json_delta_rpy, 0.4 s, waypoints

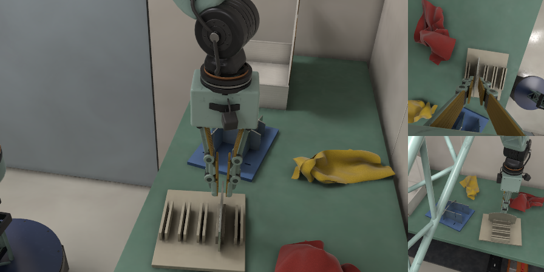R 843 -187 137, 0 1 -100, -99 -12 0, 16. Camera 937 -884 743, -15 81 -57, 98 19 1

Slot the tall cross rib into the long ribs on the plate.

{"arm": {"position": {"x": -0.3, "y": -1.1, "z": -44.9}, "rotation": {"roll": -0.8, "pitch": 0.0, "yaw": -0.2}}}
